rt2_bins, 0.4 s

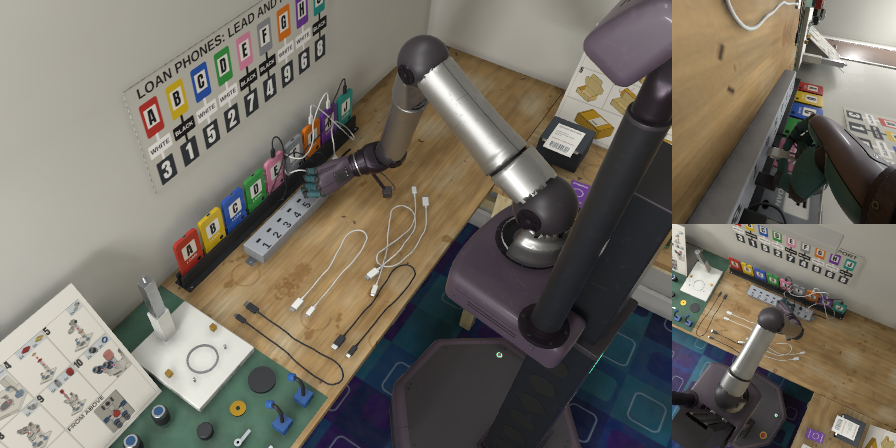R 622 80 59, 85 16 -49, -16 99 4, 4, tips 17 33 106, 18 60 108, 6 45 64, -10 43 56, -22 41 51. Base. Camera -175 811 1168, 45 -47 -76, -72 -69 0

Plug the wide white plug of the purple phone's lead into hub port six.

0 128 127 125 129 128 117 255 128 128 128 128 128 128 128 128 128 128 128 128 128 128 128 128 128 128
